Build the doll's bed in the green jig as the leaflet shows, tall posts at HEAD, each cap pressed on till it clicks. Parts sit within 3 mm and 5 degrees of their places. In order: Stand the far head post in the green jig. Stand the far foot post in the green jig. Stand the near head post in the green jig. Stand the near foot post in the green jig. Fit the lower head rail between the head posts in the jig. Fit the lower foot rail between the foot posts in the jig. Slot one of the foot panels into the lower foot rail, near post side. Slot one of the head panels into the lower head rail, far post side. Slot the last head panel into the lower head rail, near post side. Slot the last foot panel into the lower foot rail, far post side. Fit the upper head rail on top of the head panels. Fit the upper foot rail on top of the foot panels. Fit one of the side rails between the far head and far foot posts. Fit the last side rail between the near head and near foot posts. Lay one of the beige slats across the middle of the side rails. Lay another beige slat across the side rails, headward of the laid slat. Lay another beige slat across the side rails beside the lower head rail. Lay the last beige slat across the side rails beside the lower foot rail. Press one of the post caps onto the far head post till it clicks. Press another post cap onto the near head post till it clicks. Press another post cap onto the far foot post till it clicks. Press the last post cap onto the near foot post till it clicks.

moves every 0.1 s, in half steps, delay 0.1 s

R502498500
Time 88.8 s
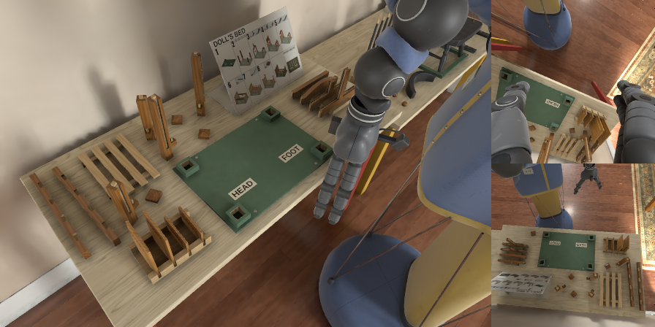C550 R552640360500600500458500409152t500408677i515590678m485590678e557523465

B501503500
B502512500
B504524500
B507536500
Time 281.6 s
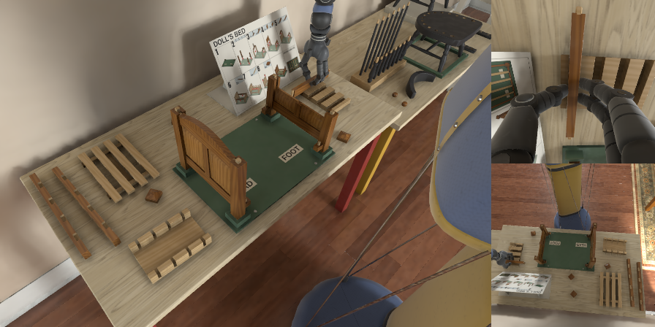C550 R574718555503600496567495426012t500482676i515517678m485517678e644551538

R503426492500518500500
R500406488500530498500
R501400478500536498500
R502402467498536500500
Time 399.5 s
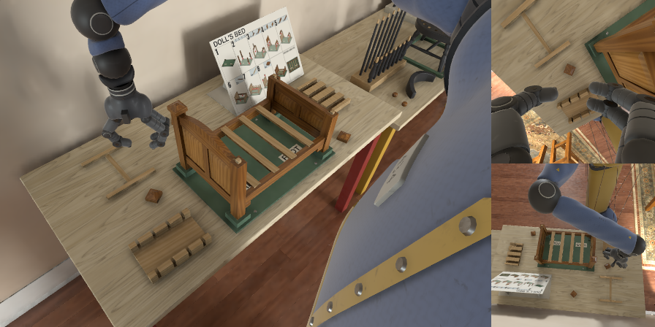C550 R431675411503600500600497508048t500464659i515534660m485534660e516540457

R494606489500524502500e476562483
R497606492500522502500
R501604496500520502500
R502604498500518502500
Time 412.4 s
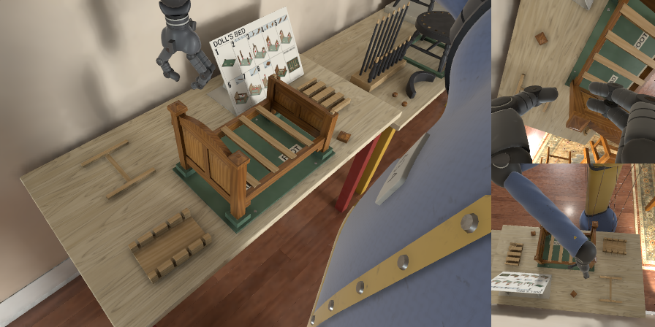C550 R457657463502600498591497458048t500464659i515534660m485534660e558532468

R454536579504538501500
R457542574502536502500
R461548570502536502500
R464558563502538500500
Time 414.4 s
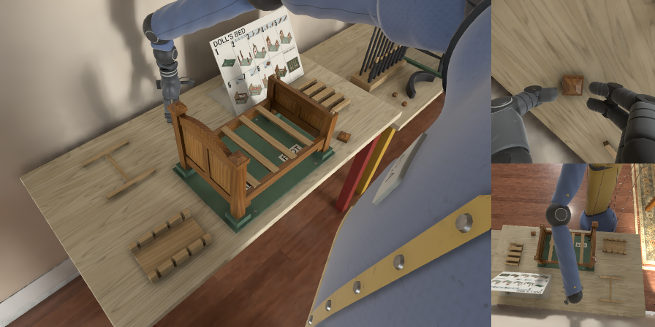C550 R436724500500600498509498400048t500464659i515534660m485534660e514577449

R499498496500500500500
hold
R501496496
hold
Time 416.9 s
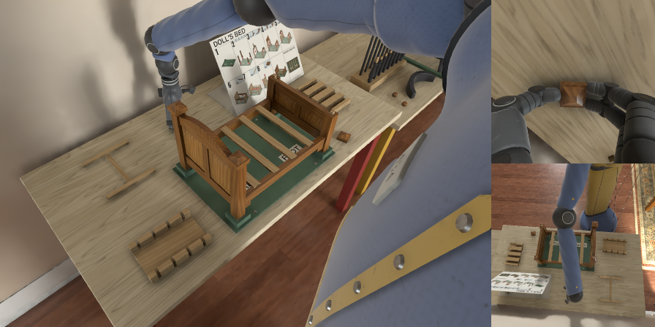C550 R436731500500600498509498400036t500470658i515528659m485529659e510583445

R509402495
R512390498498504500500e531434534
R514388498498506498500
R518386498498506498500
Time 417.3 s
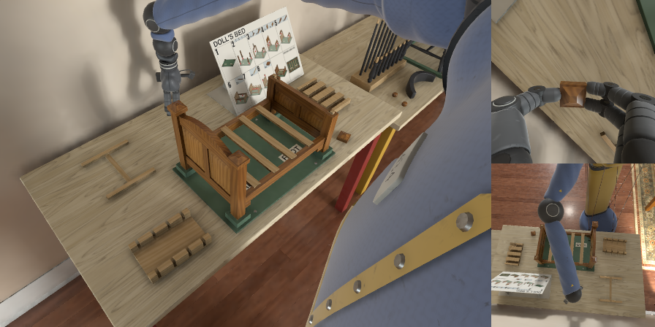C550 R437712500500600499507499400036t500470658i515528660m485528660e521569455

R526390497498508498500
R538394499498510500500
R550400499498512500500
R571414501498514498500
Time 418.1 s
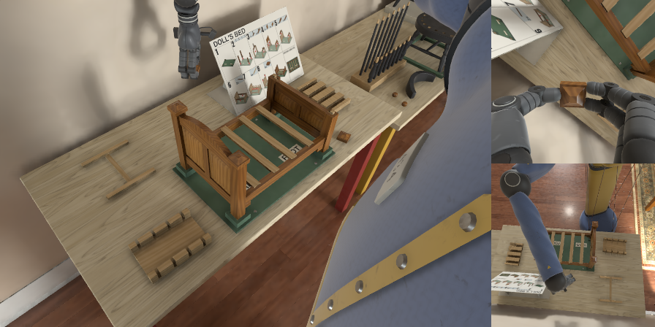C550 R460675502499600499488499401036t500470658i515528660m485528660e556547468

R612492505498526500500
R611496503500528500500
R611496503500530498500
R609496504498532498500
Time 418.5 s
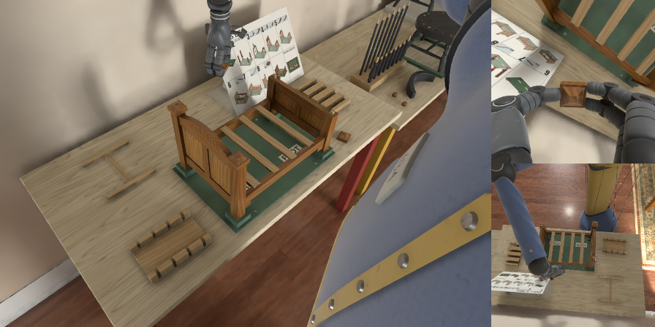C550 R484674504499600499468499405036t500470658i515528660m485528660e580545468

R609500504498534500500
R608502506500534500500
R603502505500534500500
R591504502498530500500
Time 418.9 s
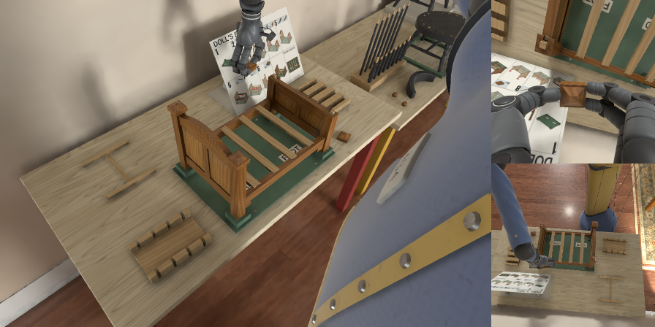C550 R508674506499600499445499416036t500470658i515528660m485528660e600543466

R577506502498524500500
R557508501500518500500
R540510501500514498500
R528510498500508498500
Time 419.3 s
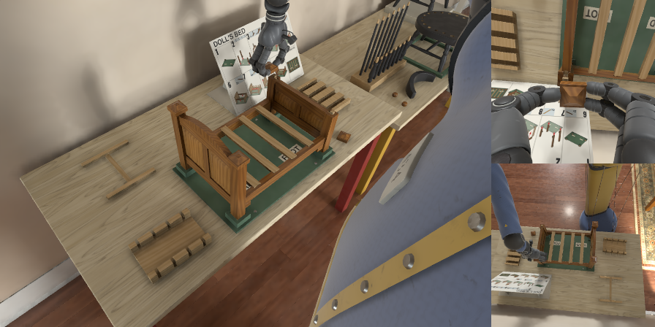C550 R525676507498600498430498428036t500470658i515528660m485528660e613541463

R516508498500504500500
R508506497
R504502497
hold
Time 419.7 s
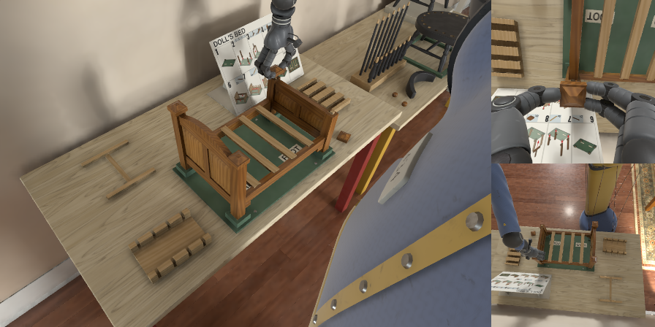C550 R529679507499600498427498432036t500470658i515528660m485528660e615541462

hold
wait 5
R499500496
R497504496
R497504496
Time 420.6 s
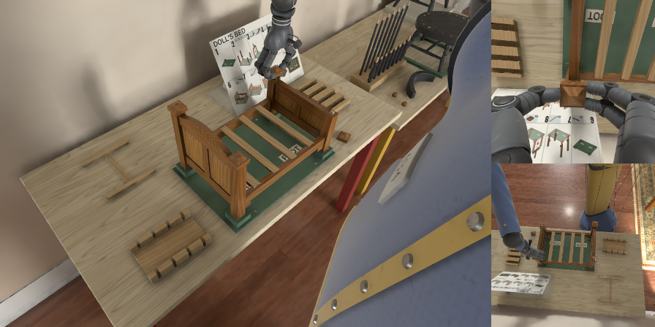C550 R529679507499600498427498431036t500470658i515528660m485528660e615541462

R500504498
R502506498
R502506498
R502504498
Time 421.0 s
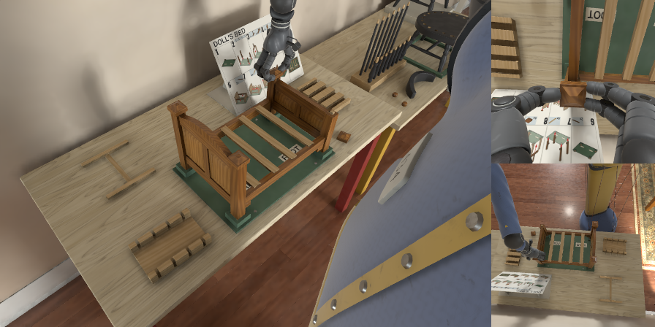C550 R528681507499600498427498431036t500470658i515528660m485528660e614542462

R500504498
R499506496
R501506496
R502506498
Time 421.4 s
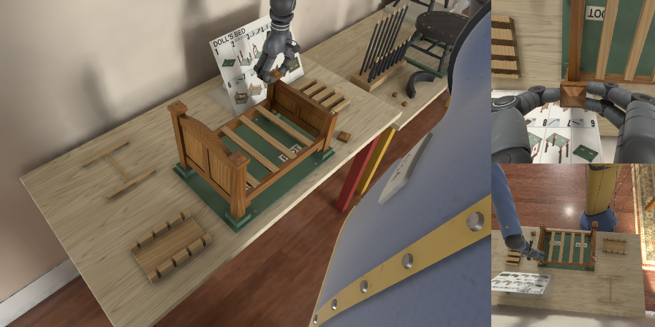C550 R528683507499600498427498431036t500470658i515528659m485529660e613543463

R502510498
R502510498
hold
hold
R500498498
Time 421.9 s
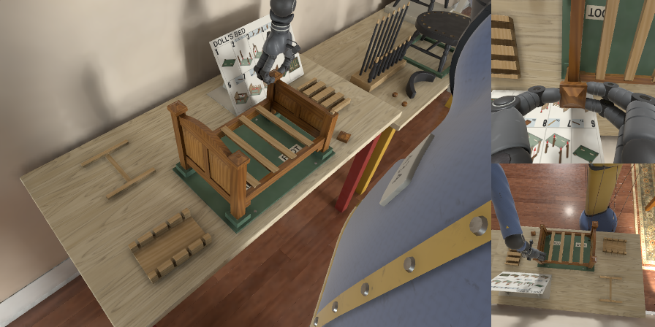C550 R528684507499600498427498431036t500470657i515528659m485528659e612543463

hold
hold
R501498496
R501496496
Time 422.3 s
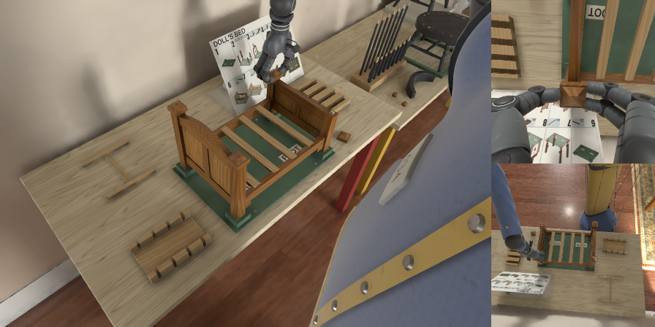C550 R528684508499600498427498431036t500470657i515528659m485528659e613543463

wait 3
Rt500513496
Rt500506498i500494498m500494498
Rt500499500i500499500m500500501
Rt500499500i500501500m500502500
Rt500498500i500503500m500503500
Rt500497500i500504500m500504499
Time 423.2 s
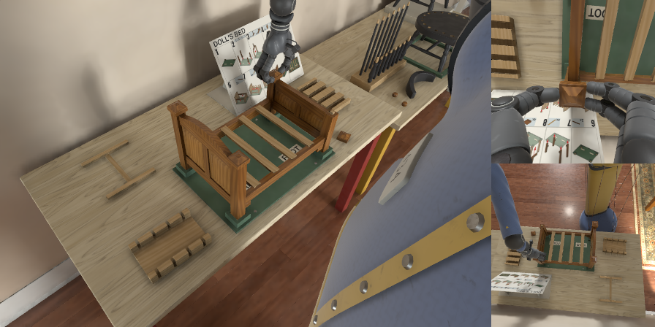C550 R528683508499600498427498431040t500468658i515529660m485530660e613543463

Rt500497500i500504500
Rm500503500
Rm500502501
R501484496t500499501i500501501
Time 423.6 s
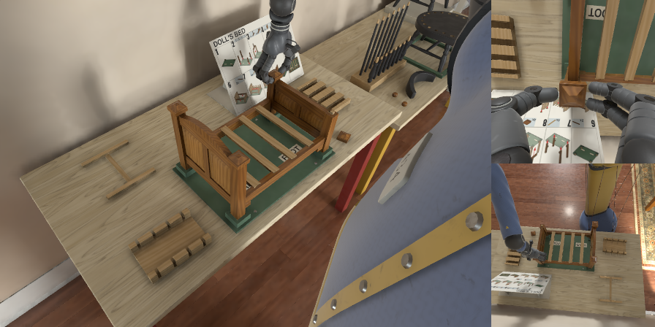C550 R528684508499600498427498431046t500465658i515534660m485534660e613543463

R503470496
R505458495
R507452495502498500500
R525460493502492500500
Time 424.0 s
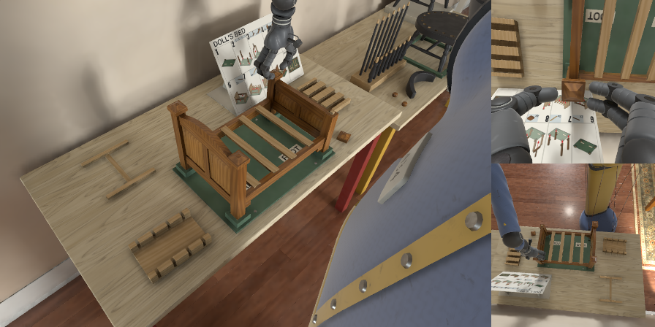C550 R529677507499600499427498431048t500464659i515535661m485534660e615541462

R555478491500490500500
R585496489498488500500
R603508486500490500500
R607516482500492500500
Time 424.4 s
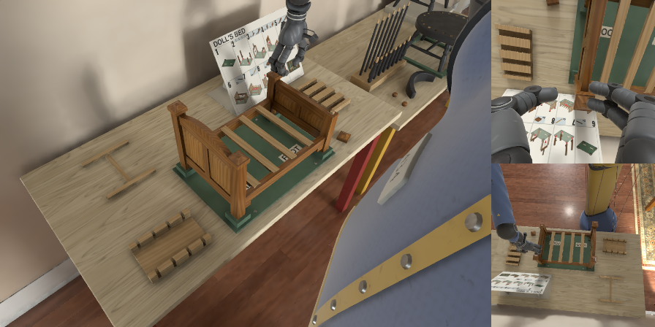C550 R542674506499600499433499426048t500464659i515535661m485534660e625538458

R606520478500492500500
R601524471500490500500
R598528465500490500500e555484471
R595532455500490500500e551486471
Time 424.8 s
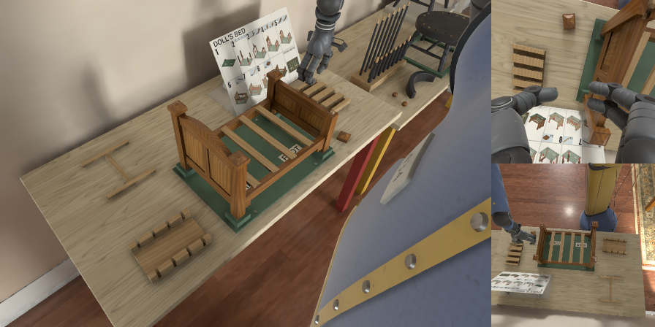C550 R562679502499600499437499422048t500464659i515535661m485534660e639532452

R590534448500490502500e545482472
R585540442500490502500e533482477
R579548441500492500500e524488483
R568560447500492500500
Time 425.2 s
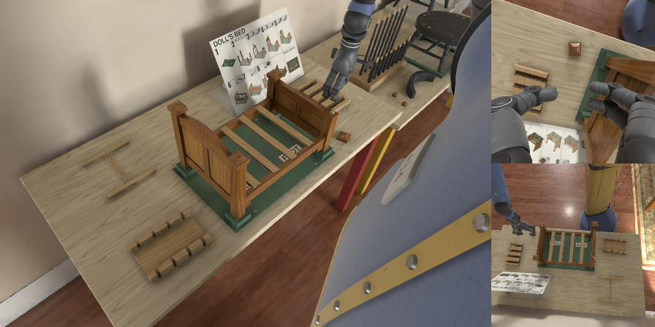C550 R585689491499600499444499417048t500464659i515535661m485534660e650528445

R556574454500492500500
R542588464
R531596474502496500500
R518590484
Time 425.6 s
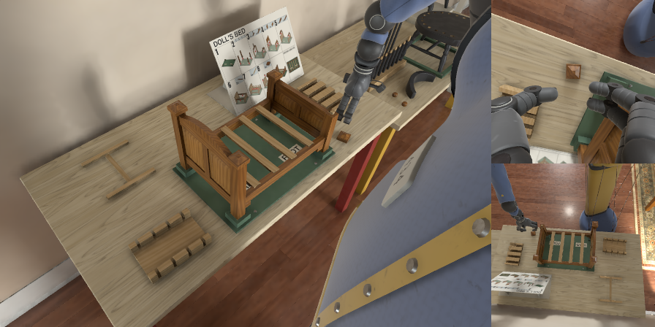C550 R596707482499600499448498415048t500464659i515535661m485534660e649528446

R509576491
R505556495
R503538496
R499522496
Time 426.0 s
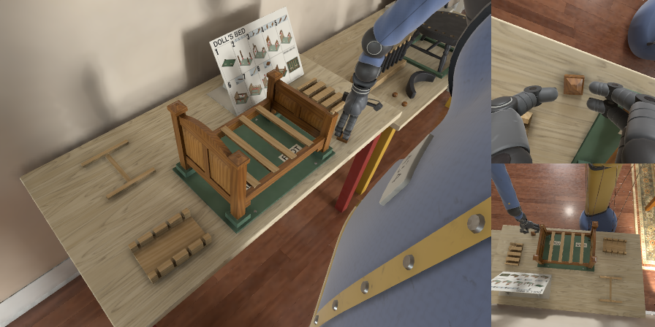C550 R598723481500600499449499414048t500464659i515534661m485534660e638535452

R499512496
R502504498
hold
hold
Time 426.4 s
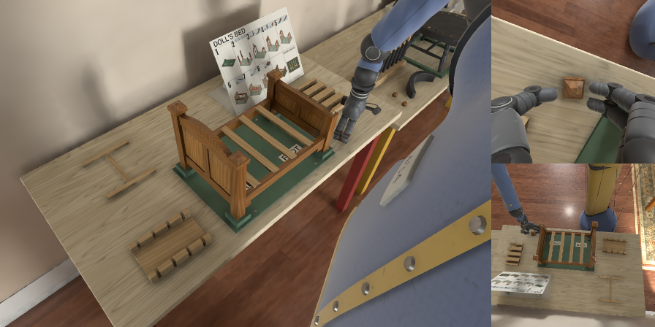C550 R598726480499600499449499414048t500464659i515534661m485534660e635538454

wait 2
R500512498498500502500
R498528498
R498530498
R498522498
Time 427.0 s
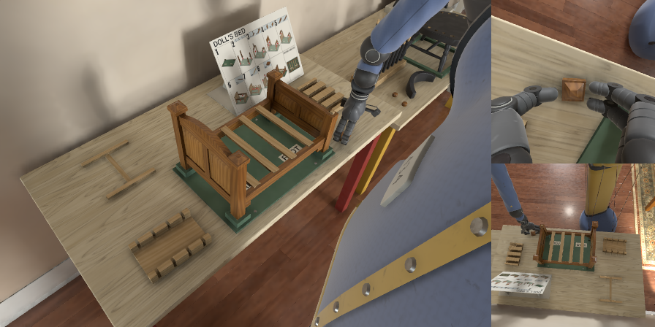C550 R598729480499600498449498414048t500464659i515534661m485534660e632540455

R499510496
hold
hold
Rt500504500i500496500m500496500
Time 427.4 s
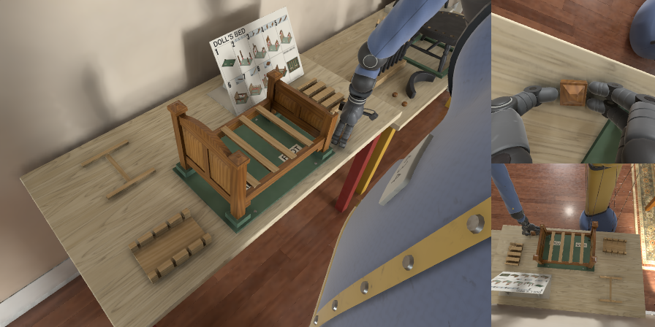C550 R598732480498600498449498414048t500464659i515534661m485534660e630542456

Rt500505500m500495500
Ri500495500m500495500
Rt500506500i500495500m500495500
R502498498t500501500i500494500m500499500
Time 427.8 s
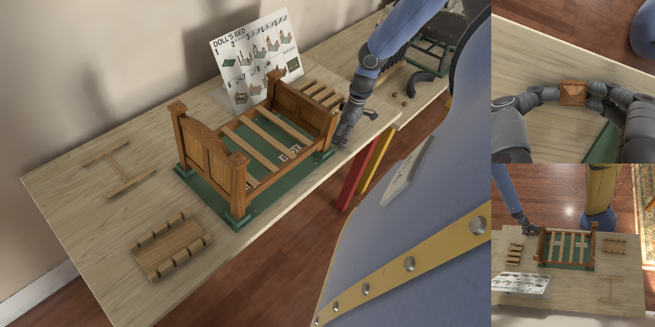C550 R598732480499600498449498414040t500468659i515531660m485530660e630542456

Rt500505498i500496498m500496498
Rt500510495i500492496m500491496
Rt500515494i500489495m500488495
R500494498t500514494
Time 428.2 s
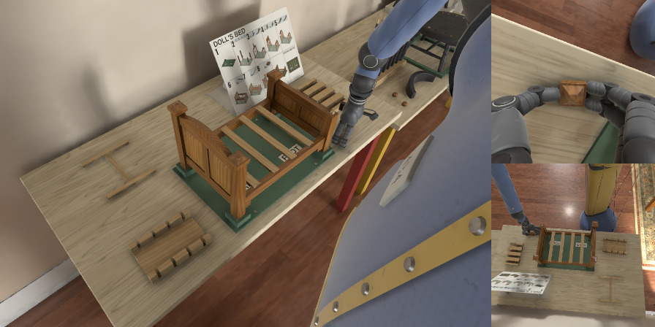C550 R598733480499600498449498414037t500469658i515529660m485529660e630542456

R500478498t500514494i500488495
R502456498m500488495
R501430496500502500500
R499410496
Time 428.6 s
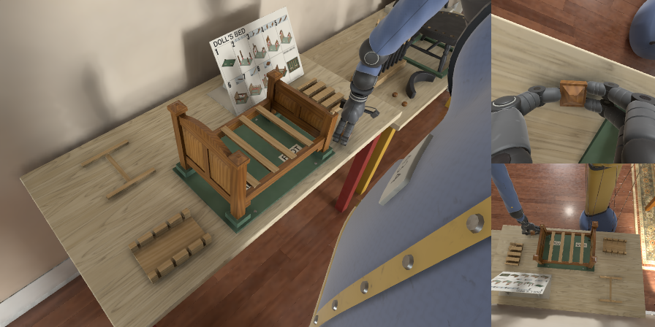C550 R598728480499600499449498414036t500470658i515529660m485529660e633539455

R497398494500504500500
R495394493
R493394491498504500500e556458462
R490396489e553464461
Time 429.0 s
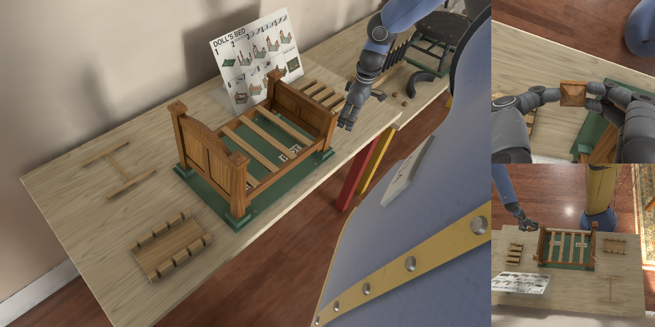C550 R597708480499600499447499415036t500470658i515529660m485529659e647527447

R486396486498504500500e544466464
R481400480498504500500e538470467
R470414470498506500500e529480474
R456430459500508500500
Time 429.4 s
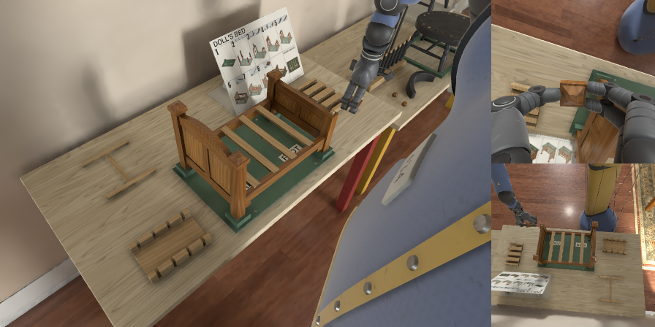C550 R595685477498600499445498417036t500470658i515529660m485529659e659518437

R441450451500512500500
R432468446498514500500
R433490452498516500500
R444504461498516498500
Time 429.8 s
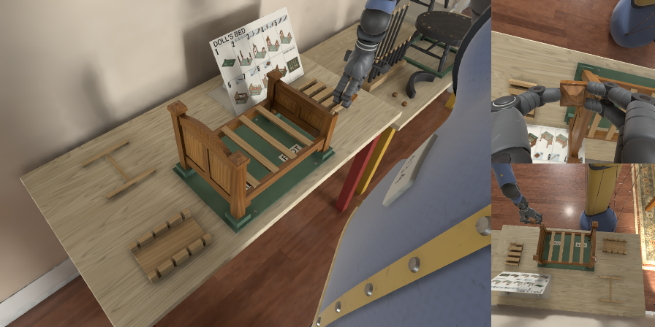C550 R583674467498600499438498422036t500470658i515529660m485529659e661516435

R458512471498514500500e479528521
R473512479500512500500e484522516
R484510486500508500500
R492508489500506500500
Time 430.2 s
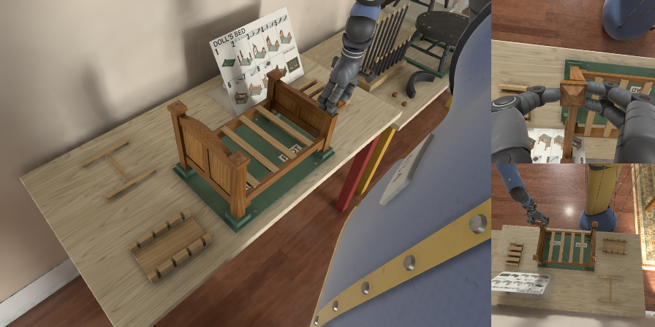C550 R574677461498600499430498429036t500470658i515529660m485529659e657521439

R497506494
R499502496500502502500
hold
hold
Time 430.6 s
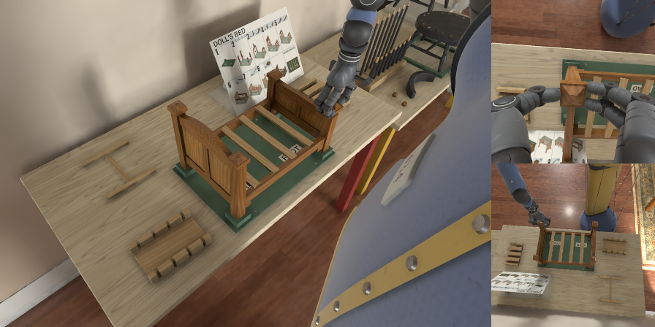C550 R573679460498600499427498431036t500470658i515529660m485529659e656522441

R500496498500500500500
hold
hold
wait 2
R500500498
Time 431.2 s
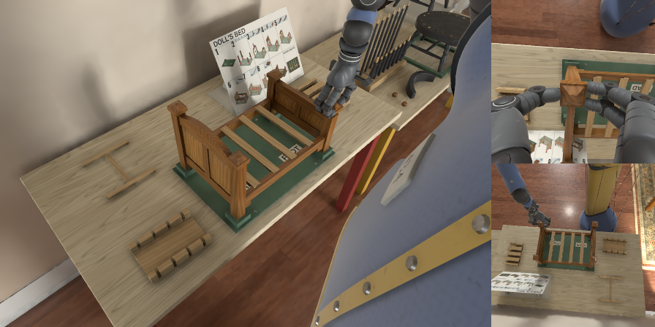C550 R573678460498600499427498431036t500470658i515529660m485529659e656522441

R500502500
R500506500
R500506498
R499506496
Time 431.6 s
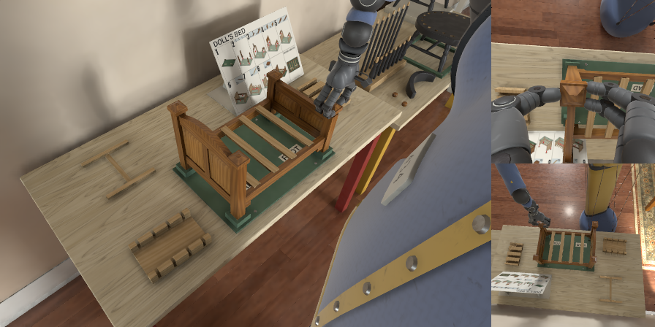C550 R573680460498600499427497431036t500470658i515529660m485529659e655522441

R501506496
R502508498
R502508498
R501506496
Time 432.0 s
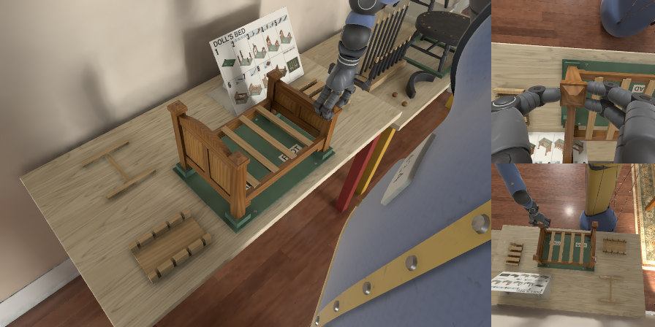C550 R573682460498600499427497431036t500470658i515529660m485529659e654522442

R501506496
R500506498
R500510498
R500510498
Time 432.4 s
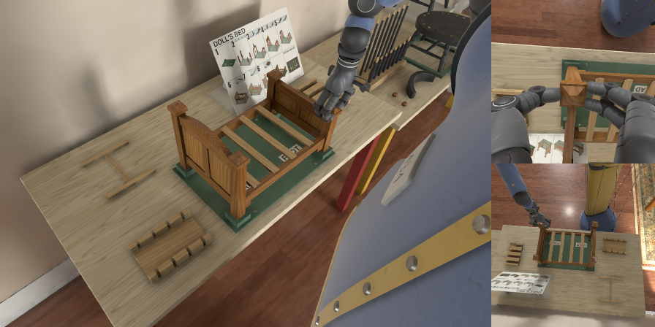C550 R573683460498600499427498431036t500470657i515528659m485528659e653523443

R502508498
R502496498
hold
R500498498
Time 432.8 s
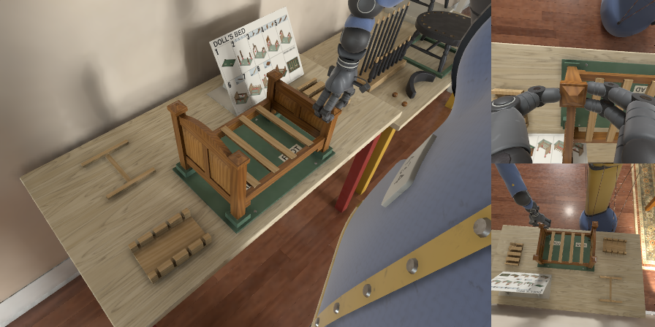C550 R573683460498600499427497431036t500470657i515528659m485528659e653523443

hold
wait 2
R502496498t500508497i500493498m500493498
R502494498t500501500i500499500m500499500
Rt500499500i500501500m500501500
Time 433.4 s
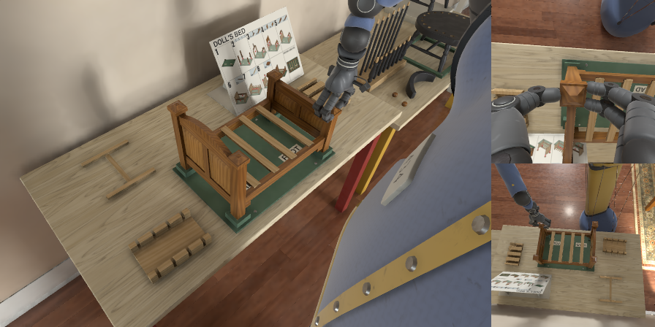C550 R573683460498600499427498431036t500470657i515529660m485529659e653523443

Rt500498500i500502500m500502500
Rt500496500i500503499m500503499
Ri500503500m500503500
Ri500502500
Ri500502500
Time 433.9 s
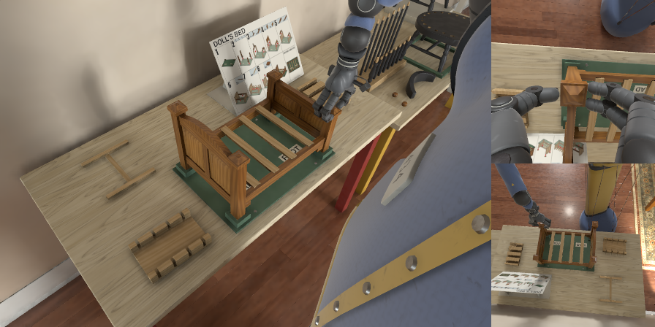C550 R573683460498600499427498431044t500466658i515532659m485532659e653523442

R499488496t500499501i500502501m500501501
R499470496m500501501
R496448497
R489426495m500501500
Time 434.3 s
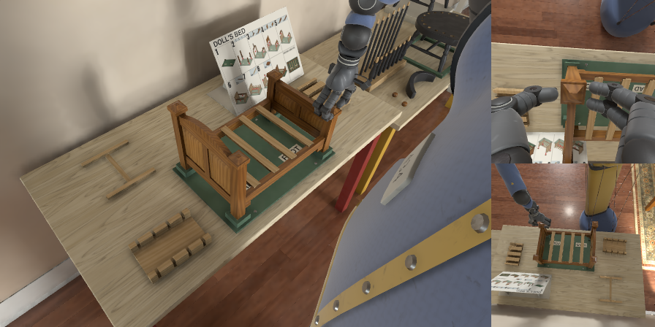C550 R573680460498600499427498431047t500464659i515534660m485534660e654522441

R479414493t500497506i500507511m500508511
R466414490t500489516i500510516m500510516e511498490
R460422489t500486516i500508512m500509512e504506497
R460432491i500506506m500506506e498506502
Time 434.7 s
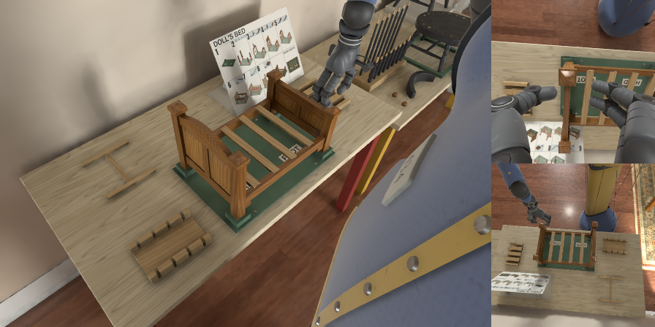C550 R568663459498600499427498431060t500459667i515542671m485542671e659518438

R467446492t500494503i500506503m500506503
R475460495t500498500
R487474496
hold
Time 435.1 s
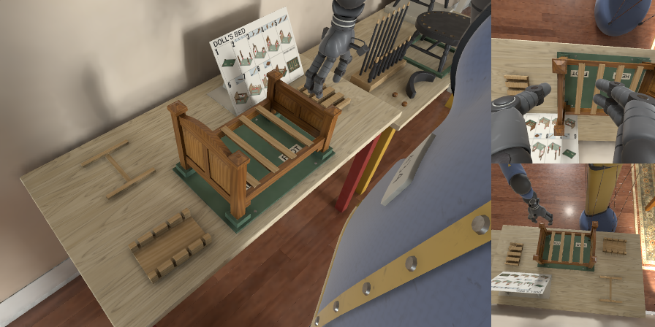C550 R561652458498600499427498431079t500448677i515550678m485550677e659519438

R499496496
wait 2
R500496498
hold
R498498498
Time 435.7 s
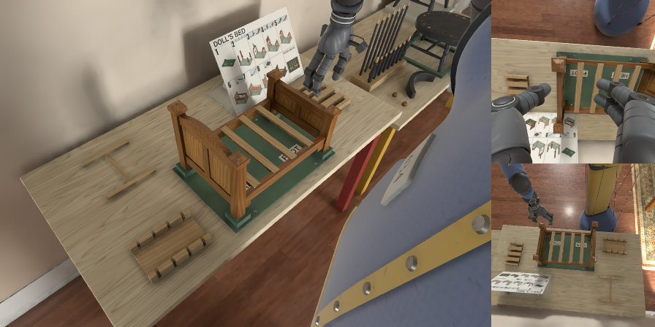C550 R561650458498600499427498431080t500448676i515551678m485551678e658519438

hold
hold
hold
hold
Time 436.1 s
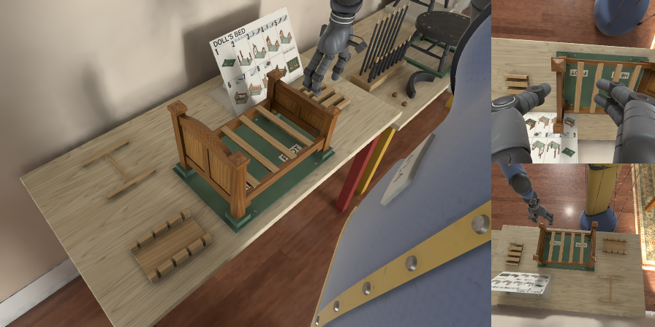C550 R560651458498600499427498431080t500448676i515551678m485551678e658519438

hold
hold
hold
hold
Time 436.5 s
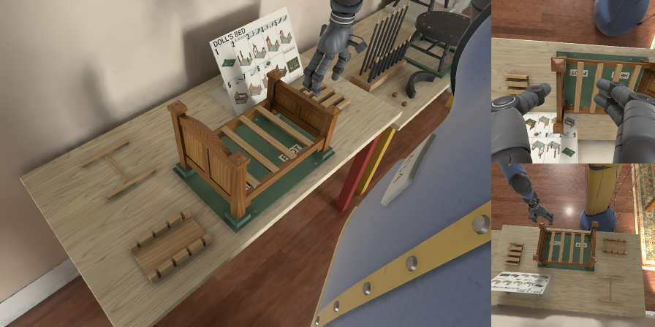C550 R560651458498600499427498431080t500448676i515551678m485551678e658519438

hold
hold
hold
hold
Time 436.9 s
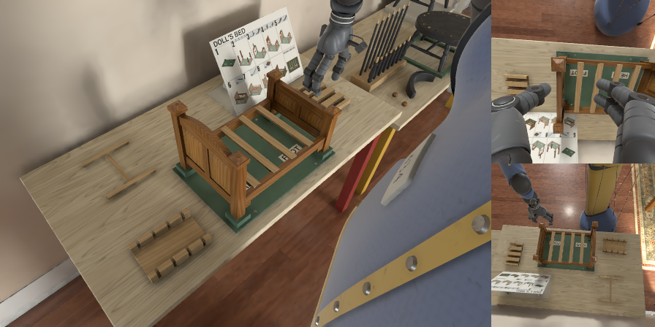C550 R560651458498600499427498431080t500448676i515551678m485551678e658519438

done
